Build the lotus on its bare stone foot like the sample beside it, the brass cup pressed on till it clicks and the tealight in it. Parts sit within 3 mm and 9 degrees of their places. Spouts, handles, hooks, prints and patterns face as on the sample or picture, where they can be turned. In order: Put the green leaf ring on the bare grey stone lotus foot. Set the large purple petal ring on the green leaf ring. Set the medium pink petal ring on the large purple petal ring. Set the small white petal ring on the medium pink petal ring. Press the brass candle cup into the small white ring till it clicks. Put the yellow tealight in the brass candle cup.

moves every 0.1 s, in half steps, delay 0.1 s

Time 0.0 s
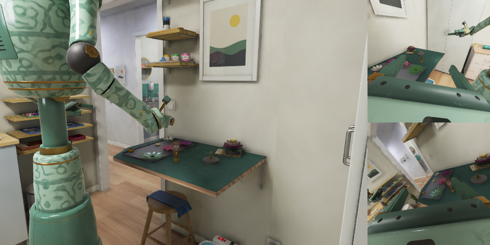C511 R472540505500507600595532498110e427486424 L363544577598507480479522405110e298496531

hold
B501499496
B505497487
B509494474
B513490462
B517487451
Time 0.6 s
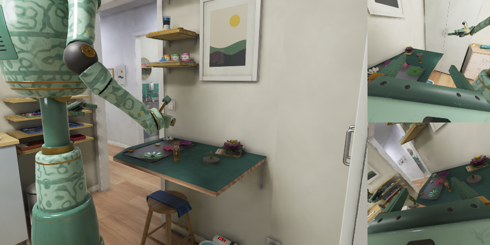C511 R476540499507507599594532491110e426486421 L373544579596507473472522407110e305496538

B520485441
B523483433
B524482428
B525481426
B525480425
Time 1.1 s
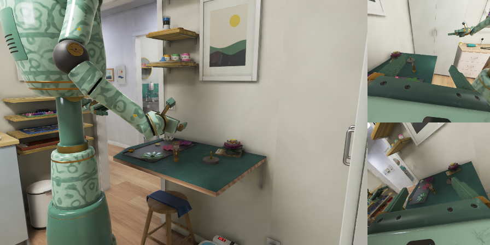C511 R490540475532507594589532467110e422486413 L410544579586507450450522417110e333496556

B525481427
B524482431
B522484437
B518486445
B515489455
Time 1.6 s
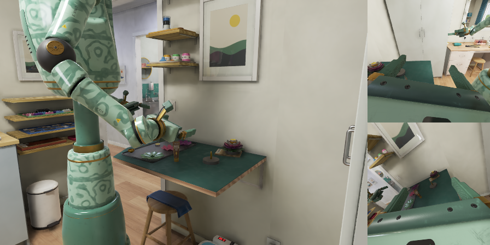C511 R497541449555507583578532446110e415486406 L446544569571507430430522432110e365496567

B511492468
B507495480
hold
hold
B500500500
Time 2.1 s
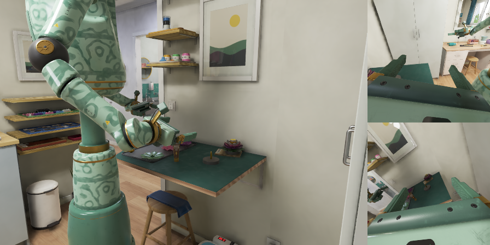C511 R498541442560507580574532441110e413486404 L454544565566507425426522437110e374496568

L498500499503502499500
L501502494511508496500
L499504487526518490500
L492508483544532480500
L484512482559546472500e501494527
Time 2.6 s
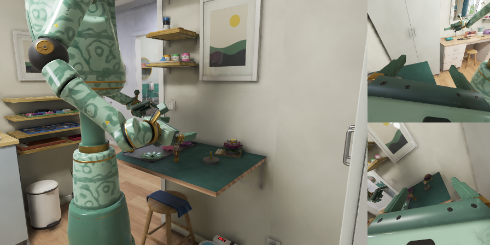C511 R498541442560507579574532441110e413486404 L454545563556517419421540453110e375496570

L480518482569560463500e500492535
L474524490580574455500e501490538
L467528505585590446500e502488540
L464528521587604443500e500484544
L467522540587616443500e501482547
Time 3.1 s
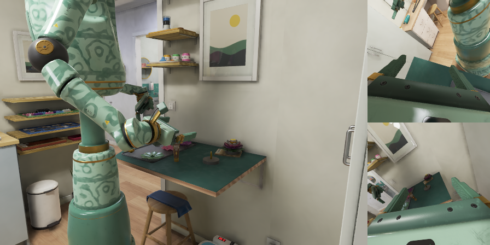C511 R498541442560507579574532441110e413486404 L446552563512564424453571553110e375493580

L474512558584628444500e500480548
L483500571580636448500e498478548
L496484577576640457500e497476545
L508466576574638467500
L516450566570634476500
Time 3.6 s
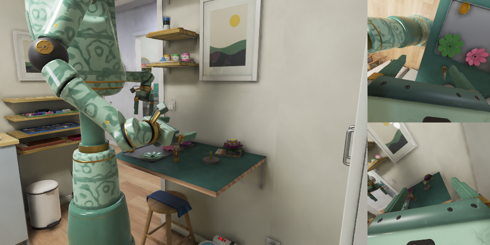C511 R498541442560507579574532441110e413486404 L443548583496600500582504557110e374487593

L522438554566624484500e494474539
L524430539563612491500e494478532
L523428526559598496500e494478528
L521432516551582499500e495480526
L516440507544566500500e495482522
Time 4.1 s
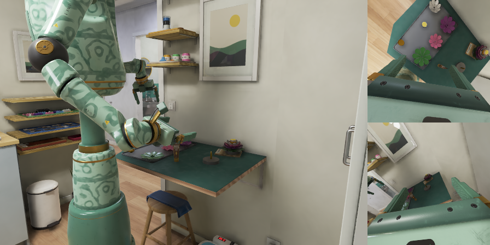C511 R497541442560507579574532441110e413486404 L449531591523588541594490469110e373480602

L511450500535550500500e495486515
L507462499526534501500e498490510
L504478500515518500500
L502492501506506501500
hold
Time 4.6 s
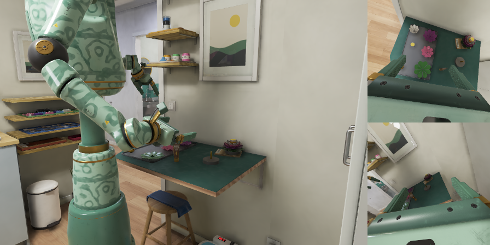C511 R497541442560507579574532441110e413486404 L451522591536579551581500442110e372478605

hold
L500502500498500499500
R500506500e501506498 L500506500e496508498
R500514500e501514498 L500514500e497518497
R500522500e499522497 L498522499e498526495
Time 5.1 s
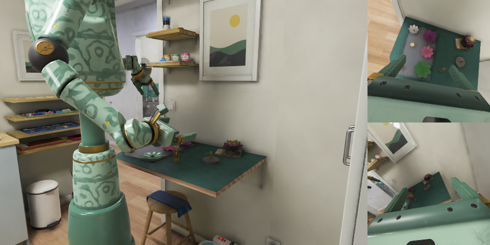C511 R498542442560507579574532441110e413487404 L451524591536579550581500442110e372480605

R498528499e499528497 L500528500e497532497
R498536499e499534497 L500534500e500540496
R500542500e503540499 L500542500e499544497
R500548500e506544501 L500548500e497544497
R500550500e508544501 L500552500e497544497
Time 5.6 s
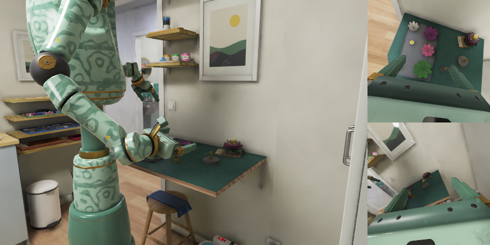C511 R497553442560507580574532441110e414497404 L451535591536579550581500442110e371490604

R500544500e504542500 L500546500e499544497
R500542500e500542500 L498542499e499544497
R500542500e500542500 L498540499e499544497
R500542500e501542498 L500540500e499544497
R500542500e501540498 L500542500e501542498
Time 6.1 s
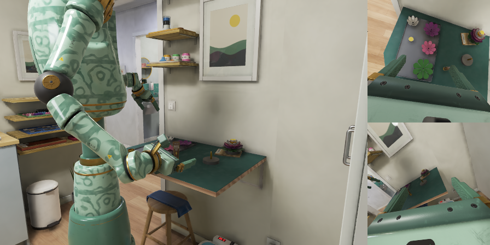C511 R498565442560507579574532441110e415509404 L451547591536579550581500442110e371502603

R500540500e498540499 L500540500e500542500
R500540500e498540499 L499540502e498544499
R498542499e500542500 L499542502e499544497
R498542499e500540500 L500542500e501544498
R500542500e503540499 L500542500e501544498
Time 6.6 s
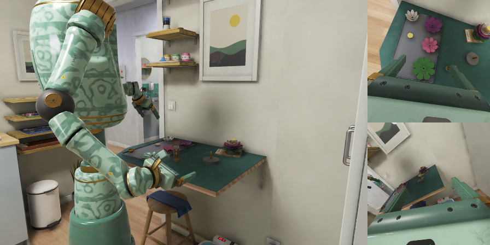C511 R497577442560507579574532441110e415520404 L451559591536579550581500442110e370514603

R500542500e501540498 L500540500e501544498
R500542500e500542500 L500542500e501544498
R500540500e500542500 L500542500e501544498
R500542500e502542501 L500542500e501544498
R500540500e500540500 L500540500e501544498
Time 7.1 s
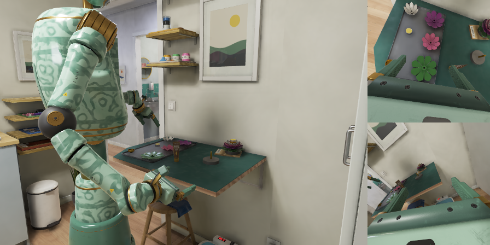C511 R497588442560507580574532441110e415532404 L451570591536579550582500442110e370526602

R500542500e500540500 L498542499e501544498
R500542500e500540500 L498542499e501544498
R500542500e502540501 L500542500e501544498
R500542500e502540501 L500542500e501544498
R500540500e500540500 L500542500e501544498
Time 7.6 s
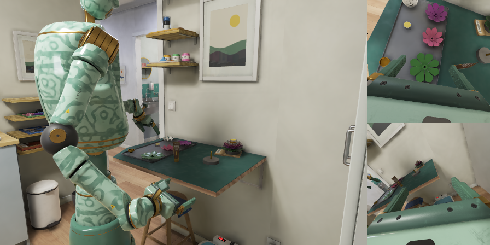C511 R497600442560507579574532441110e415543404 L451582591536579550582500442110e370538602

R500542500e500540500 L500542500e501544498
R498542499e502540501 L500542500e501544498
R500540500e502538501 L500540500e501544498
R500540500e502538501 L500540500e501544498
R500540500e500538500 L500538500e501544498
